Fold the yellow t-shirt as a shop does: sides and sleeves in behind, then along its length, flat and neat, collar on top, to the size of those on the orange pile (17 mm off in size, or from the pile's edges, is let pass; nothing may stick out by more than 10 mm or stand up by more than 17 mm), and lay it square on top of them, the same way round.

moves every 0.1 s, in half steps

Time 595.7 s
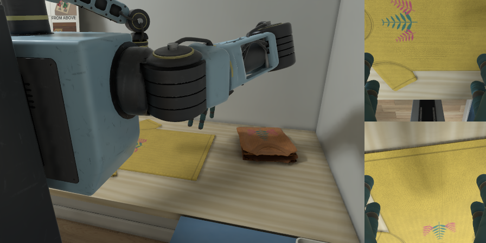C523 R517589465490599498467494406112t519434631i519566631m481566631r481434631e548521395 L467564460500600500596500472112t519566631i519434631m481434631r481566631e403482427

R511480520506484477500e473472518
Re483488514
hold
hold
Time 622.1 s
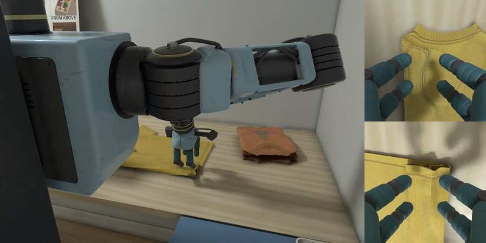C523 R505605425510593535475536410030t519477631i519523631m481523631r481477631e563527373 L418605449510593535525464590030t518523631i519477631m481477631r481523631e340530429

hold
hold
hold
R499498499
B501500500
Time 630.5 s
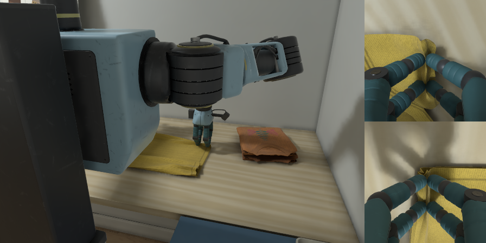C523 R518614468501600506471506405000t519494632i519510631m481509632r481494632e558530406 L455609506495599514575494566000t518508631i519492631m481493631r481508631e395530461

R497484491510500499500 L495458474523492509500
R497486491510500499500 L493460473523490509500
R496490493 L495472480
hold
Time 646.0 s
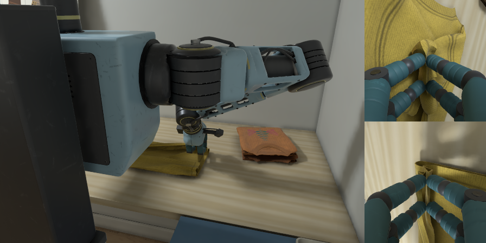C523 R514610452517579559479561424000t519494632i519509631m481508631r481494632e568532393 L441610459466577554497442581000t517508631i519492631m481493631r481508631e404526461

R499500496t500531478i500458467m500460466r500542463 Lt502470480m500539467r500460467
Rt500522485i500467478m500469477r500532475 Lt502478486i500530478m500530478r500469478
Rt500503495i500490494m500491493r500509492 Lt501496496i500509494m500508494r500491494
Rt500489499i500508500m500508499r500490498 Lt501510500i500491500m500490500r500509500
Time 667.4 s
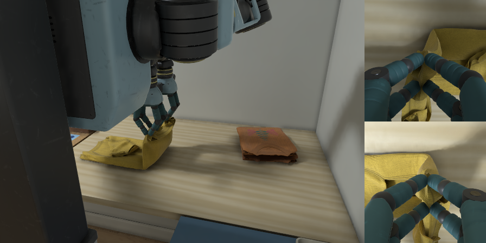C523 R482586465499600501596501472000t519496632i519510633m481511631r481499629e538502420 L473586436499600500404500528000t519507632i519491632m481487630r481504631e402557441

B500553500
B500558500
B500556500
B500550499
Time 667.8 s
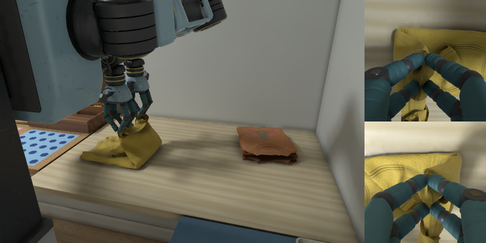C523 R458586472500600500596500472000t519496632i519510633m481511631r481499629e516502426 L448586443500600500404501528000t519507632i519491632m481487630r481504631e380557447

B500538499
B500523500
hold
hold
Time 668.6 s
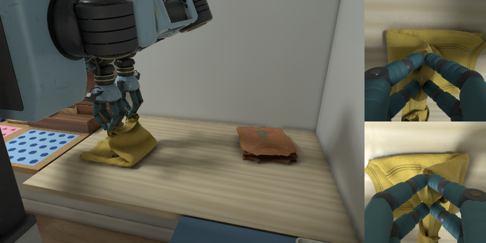C523 R451586474500600501596500472000t519496632i519510633m481511631r481499629e506502429 L442586445500600500404500528000t519507632i519491632m481487630r481504631e370557450

hold
hold
hold
hold
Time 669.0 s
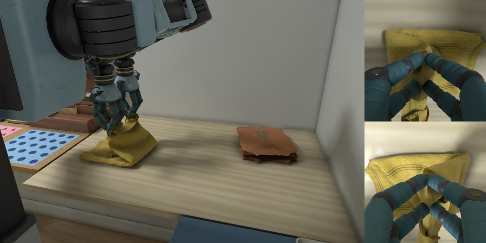C523 R451586474500600501596500472000t519496632i519510633m481511631r481499629e506502429 L442586445500600500404500528000t519507632i519491632m481487630r481504631e370557450

hold
hold
hold
hold
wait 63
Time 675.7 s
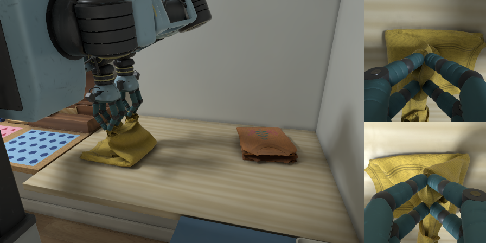C523 R451586474500600501596500472000t519496632i519510633m481511631r481499629e506502429 L442586445500600500404500528000t519507632i519491632m481487630r481504631e370557450

R492504500500500497500 L492504500500500497500
R486510503499500493500 L486512500499500493500
R477518505497500489500 L477520503499500490500
R470524507496500487500 L470524504496500487500
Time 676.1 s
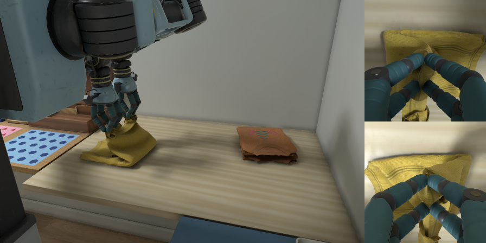C523 R449587475503600500596497472000t519496632i519510633m481511631r481499629e503503431 L440587445503600499404503528000t519506632i519491632m481487631r481504631e366558450

R463530508496500484500 L466530505496500484500
R462534510495500483500 L462534507495500483500
R457538511493498479500 L457538508495500480500
R455540511495498477500 L456540509495500477500
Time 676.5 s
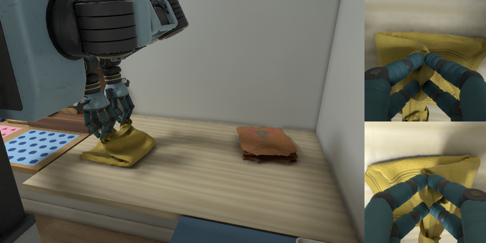C523 R443594477515599495595485472000t519496632i519510633m481511631r481499630e491507436 L433594447515599496405515528000t519506632i519491633m481487631r481503631e354561448

R456540509495500477500 L456540509495500477500
R459538509496500479500 L459538509493500479500
R466534505497500480500 L466534508493500482500
R472528505497500483500 L472528505496498484500
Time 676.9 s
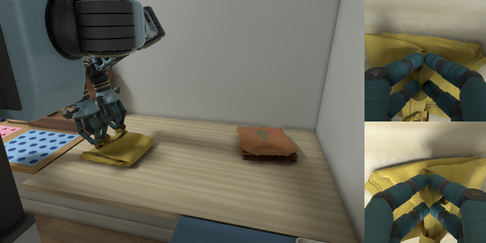C523 R436600479526596492592473473000t519496632i519510633m481511631r481499630e475513439 L427600449526596492408527527000t519506632i519491633m481487631r481503631e339562444

R477520505497500486500 L479522504499498487500
R483516503499500490500 L483516503499500490500
R489510500 L490510501
R496504499500498497500
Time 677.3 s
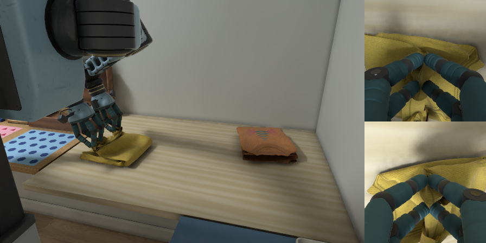C523 R433603480532594490590466473000t519496632i519510633m481511631r481499630e466518438 L424603450532594491410534527000t519506632i519491633m481487631r481503630e332561441

hold
hold
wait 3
L503500497
R503498497
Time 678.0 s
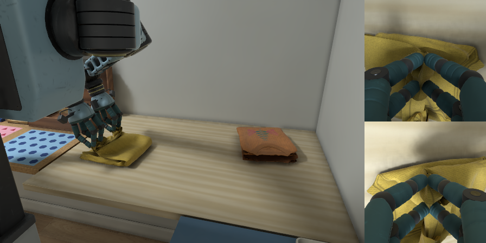C523 R433603480533594490590466474000t519496632i519510633m481511631r481499630e466518438 L424603450532594491410534527000t519506632i519491633m481487631r481503630e332561441

hold
hold
R501500496
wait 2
Rt500528480i500458468m500464474r500532473 Lt500473481i500541467m500538473r500466471
Rt500507492i500480487m500484490r500510491 L500500497t500493493i500519487m500519490r500487490
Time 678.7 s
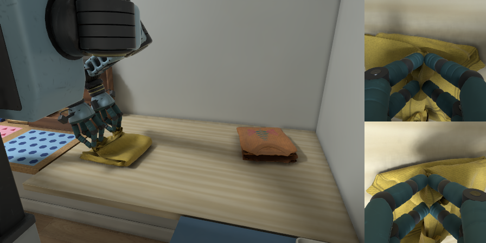C523 R433603480533594490590466474000t519496632i519510633m481511631r481499630e466518438 L424603450532594491410534527000t519506632i519491633m481487631r481503630e332561441

R500498497t500483499i500511498m500512500r500480501 Lt500518499i500488498m500491499r500518500
Rt500475499i500524499m500522500r500469501 Lt500526500i500476499m500480500r500529501
Rt500471500i500529500m500526501r500467501 Lt500527501i500472501m500476501r500532501
Rt500484500i500518501m500516501r500481501 Lt500514500i500482500m500484501r500519500
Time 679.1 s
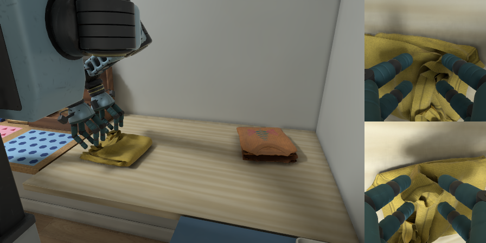C523 R433603480533594490590466474039t519472631i519527631m481527631r481473631e466518438 L424603449532594491410534527040t519530631i519474631m481472631r481527631e332561441

Rt500495500i500506500m500506500r500493500 Lt500504500i500493500m500494501r500507500
Lt500499500
R500500500 Lr500499500
R499500499r500501500 L499500499m500501500
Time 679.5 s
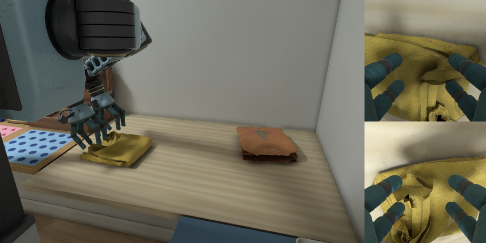C523 R433603480533594490590466474051t519467631i519533631m481533631r481466631e466518438 L424603449532594491410534527051t519533631i519467631m481466631r481534631e332561441

R496502499501500501500 L496502499
R496502499 L494502500501500501500
R496502499503500506500 L496502499501500504500
R497500500503500509500 L496500499503500509500
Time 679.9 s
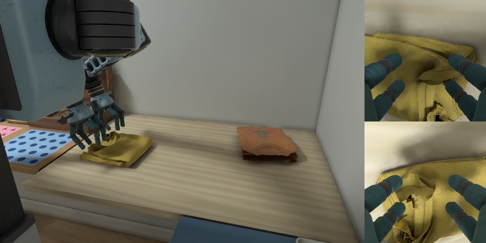C523 R432604480532594491591467474050t519467631i519533631m481533631r481467631e465518438 L423604450532594491409533527050t519533631i519467631m481467631r481533631e331561441

R499498499503500511500 L499498499503500511500
R499496499503500511500 L499496499503500511500
R500496497504500513500 L500496500504500513500
R500496497506500514500 L501496499504500513500
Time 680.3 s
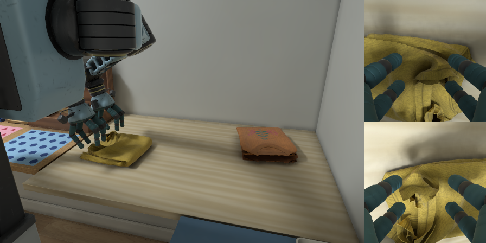C523 R431604480526596493593473473050t519467631i519533631m481533631r481467631e469517439 L422604450525596493407526527050t519533631i519467631m481467631r481533631e334561442

R503494497504502516500 L503496497504500516500
R506494497504502516500 L504494496504500516500
R507492496504500518500 L507492496505500517500
R507494496504500518500 L507494496505500517500
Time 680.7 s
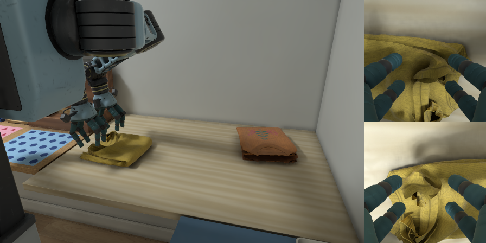C523 R431603480517599495595483472050t519467631i519533631m481533631r481467631e476516439 L423603450517598495406517528050t519533631i519467631m481467631r481533631e339561444

R507492496504500518500 L507494496504500518500
R509492497504500516500 L507492496504500518500
R509494497504500513500 L507494496504500516500
R504496496503500509500
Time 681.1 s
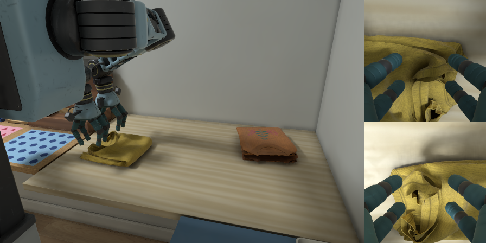C523 R432602480507600498596493472050t519467631i519533631m481533631r481467631e483514438 L424602450506600498404506528050t519533631i519467631m481467631r481533631e345561446

R501498496
L499498499
hold
hold
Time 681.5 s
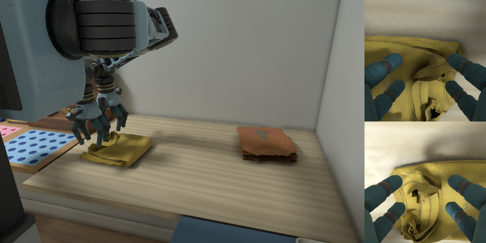C523 R433602480505600499596495472050t519467631i519533631m481533631r481467631e484514438 L424602450505600499404505528050t519533631i519467631m481467631r481533631e347561446

hold
R501504501503500506500t500497500i500503500m500503500r500497500 L497506497503500506500t500503500i500497500m500497500r500503500
R499510504504500510500 L494512497504500510500
R500516503 L497516497
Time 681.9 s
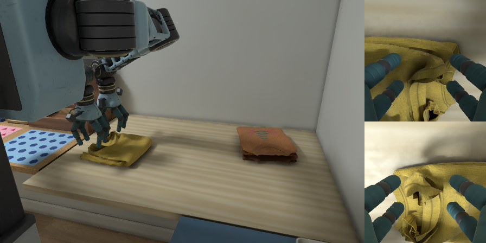C523 R432603480503600500596497472054t519465631i519535631m481535631r481465631e485515437 L423603450502600500404502528054t519535631i519465631m481465631r481535631e347561446

R500520500 L500518497i500499500
R501522499500500503500 L500520497
R499520499 L499520499
R499516499 L499518499
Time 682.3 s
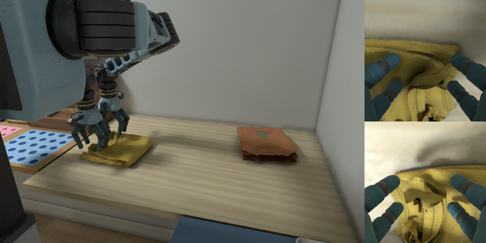C523 R432606480500600500596500472056t519464631i519536631m481536631r481464631e485517437 L423606449500600500404500528056t519536631i519464631m481464631r481536631e347562446

R500512500 L500514497
R501508499 L500508497
hold
hold
Rt500505500i500495500m500495500r500505500 Lt500495500i500505500m500505500r500495500
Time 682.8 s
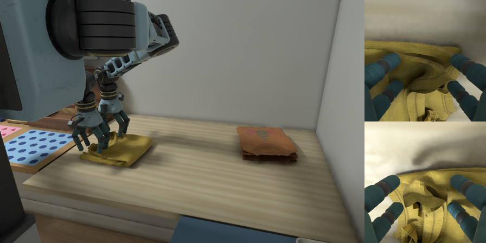C523 R432608481500600500596500472056t519464631i519536631m481536631r481464631e485518437 L423608449500600500404500528056t519536631i519464631m481464631r481536631e347562445

hold
Rt500505500i500495500m500495500r500505500 Lt500495500i500505500m500505500r500495500
Rt500505500i500495500m500495500r500505500 Lt500495500i500505500m500505500r500495500
Rt500505500i500495500m500495500r500505500 Lt500495500i500505500m500505500r500495500
